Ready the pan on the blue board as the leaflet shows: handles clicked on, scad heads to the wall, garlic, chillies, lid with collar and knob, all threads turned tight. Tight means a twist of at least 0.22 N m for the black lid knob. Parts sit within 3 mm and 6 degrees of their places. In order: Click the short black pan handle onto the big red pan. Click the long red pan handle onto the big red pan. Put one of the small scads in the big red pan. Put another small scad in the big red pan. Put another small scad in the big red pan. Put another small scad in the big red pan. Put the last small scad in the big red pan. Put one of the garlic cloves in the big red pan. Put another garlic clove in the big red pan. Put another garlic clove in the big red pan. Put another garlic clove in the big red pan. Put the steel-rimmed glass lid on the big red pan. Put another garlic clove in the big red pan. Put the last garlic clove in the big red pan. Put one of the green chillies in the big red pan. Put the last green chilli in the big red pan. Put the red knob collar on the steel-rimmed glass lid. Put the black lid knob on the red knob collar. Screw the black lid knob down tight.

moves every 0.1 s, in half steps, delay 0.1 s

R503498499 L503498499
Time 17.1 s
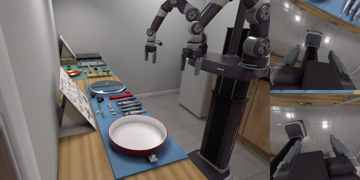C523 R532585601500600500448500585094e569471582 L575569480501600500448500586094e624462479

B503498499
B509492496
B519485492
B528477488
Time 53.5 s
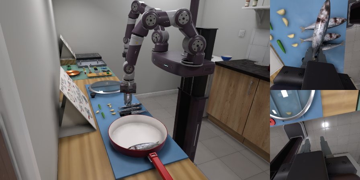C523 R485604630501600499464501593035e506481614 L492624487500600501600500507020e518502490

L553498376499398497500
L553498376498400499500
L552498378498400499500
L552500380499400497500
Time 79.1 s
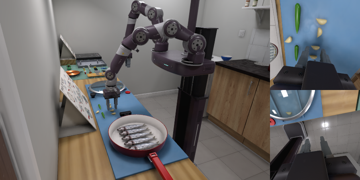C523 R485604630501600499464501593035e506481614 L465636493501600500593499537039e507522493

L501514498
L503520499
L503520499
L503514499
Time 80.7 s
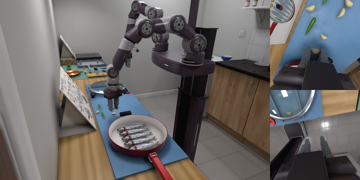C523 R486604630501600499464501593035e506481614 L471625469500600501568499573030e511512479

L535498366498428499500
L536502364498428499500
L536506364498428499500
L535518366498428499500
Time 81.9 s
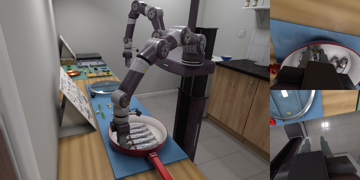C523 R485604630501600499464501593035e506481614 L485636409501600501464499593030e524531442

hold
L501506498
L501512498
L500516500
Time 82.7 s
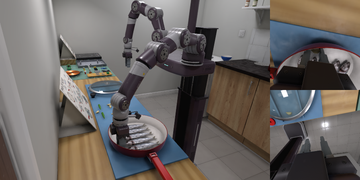C523 R485604630501600499464501593035e506481614 L485640409501600501464499593031e524535442

hold
hold
L502486501
L501470503500502500500
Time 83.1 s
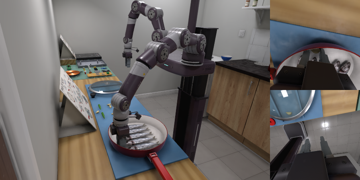C523 R485604630501600499464501593035e506481614 L485640409500600501464499593033e524535442

L496454518500510500500
L492446544500524500505
L484442583500550500500
L476450618501572498500
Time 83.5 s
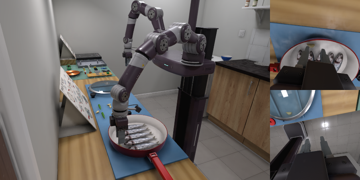C523 R485604630501600500464501593035e506481614 L483630415500600500476500597038e523525444

L471468640501584498500
L472488644503586499500
L471498646503588499500
L473500642503588499500
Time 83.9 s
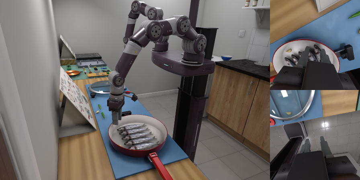C523 R485604630501600499464501593035e506481614 L477625443500600500534500594038e517513459

L470498644502588501500
L471502642502586501500
L476524627502578501500
L482544599503562499500
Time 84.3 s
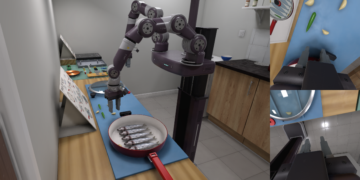C523 R485604630501600499464501593035e506481614 L471626472501600500582500557038e512511477

L491552560503538499500
L496544524502516501500
L501526504
L502508501
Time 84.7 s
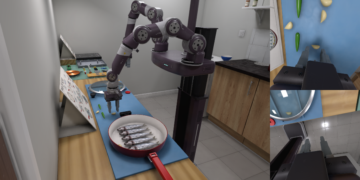C523 R485604630501600499464501593035e506481614 L469635483502600500593498537038e508520486

hold
hold
L502506501
L503514499
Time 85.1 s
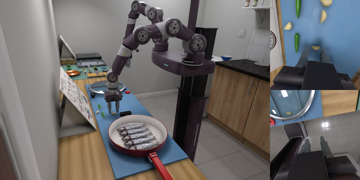C523 R485604630501600499464501593035e506481614 L469636483501600501593499537038e508521486

L503520499
L501520498
L501514498
L503508499499500502490
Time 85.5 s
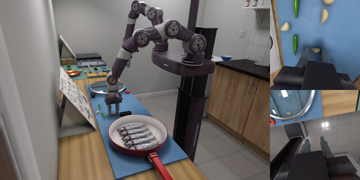C523 R485604630501600499464501593035e506481614 L469640483501600501593499537038e508524486

hold
hold
hold
hold
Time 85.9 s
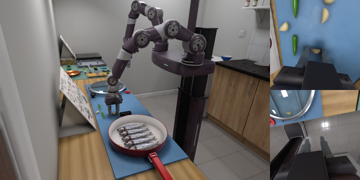C523 R485604630501600499464501593035e506481614 L469641483500600500593499537038e507525486

hold
L503494499500498500497
L504474493500494500500
L506452481500484500500
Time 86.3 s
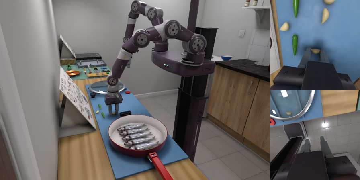C523 R485604630501600499464501593035e506481614 L469640483501600500593499538030e508525486

L510428449500460500500
L517418415501432498500
L523442392501414498500
L524476382501404498500
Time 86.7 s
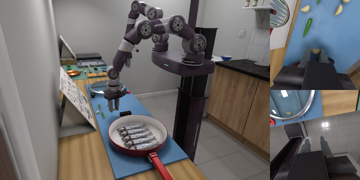C523 R485604630501600499464501593035e506481614 L471626471500600501574500567030e511513480

L523496377500400500500
L523500379498402499500
L523500379498402499500
L523504385498406499500
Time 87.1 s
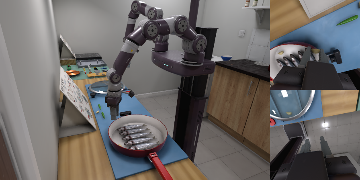C523 R485604630501600499464501593035e506481614 L475625447500600501514499599030e515512465

L518524407498424499500
L515548435498446499500
L509554465499470502500
L504544487
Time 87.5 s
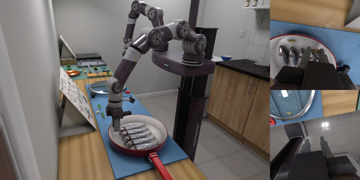C523 R485604630501600499464501593035e506481614 L478631430501600501466499594030e517520454

L501522498
hold
L502500501
hold
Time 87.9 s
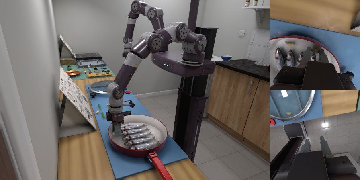C523 R485604630501600499464501593035e506481614 L478636429500600501464499593030e517526453

hold
hold
L503504499
L503510499
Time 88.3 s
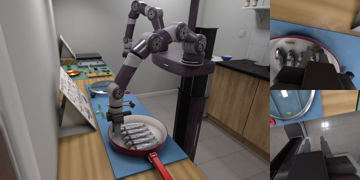C523 R485604630501600499464501593035e506481614 L478636429500600501464499593030e517526453

L502514501
L502516501
L502512501
L501504498498500499510
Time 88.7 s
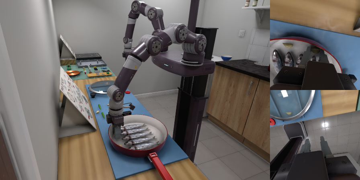C523 R485604630501600499464501593035e506481614 L478639429500600501464499593030e517529453

L503500499498500499503
L502500501500500500500
hold
hold
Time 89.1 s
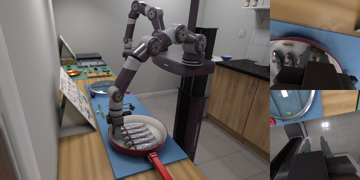C523 R485604630501600499464501593035e506481614 L478640429501600500464500593033e517530453

hold
hold
hold
hold
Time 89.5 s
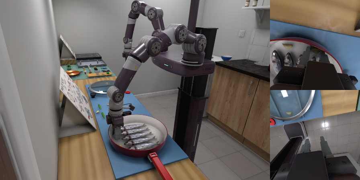C523 R485604630501600499464501593035e506481614 L478640429501600501464500593033e517530453

L502474501
L501448503500502500500
L499430516500510500500
L493428540500520500500
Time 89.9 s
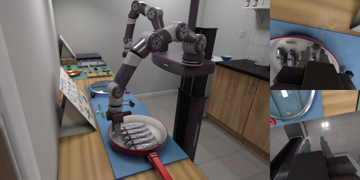C523 R485604630501600499464501593035e506481614 L478633430500600500465500594033e517525453

L483450579500542500500
L478482613501562498491
L474498632501574498500
L471502640503578499500
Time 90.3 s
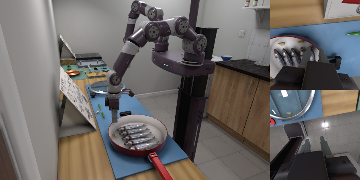C523 R485604630501600499464501593035e506481614 L474625447501600500498500600023e515514462

L471512640503578499500
L471522640502580501500
L471528640502578501500
L471530640502578501500
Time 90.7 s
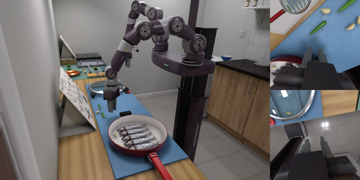C523 R485604630501600499464501593035e506481614 L467628476501600500552500585024e510514480

L472530636502576501500
L474528626502570501500
L482522593502552501500
L490514556502532501500
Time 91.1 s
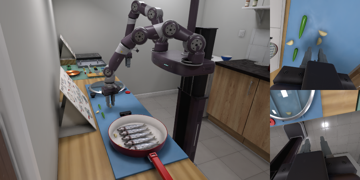C523 R485604630501600499464501593035e506481614 L462634503502600499587499549024e506522497

L497506522501514503500
hold
hold
L502498501502500501500
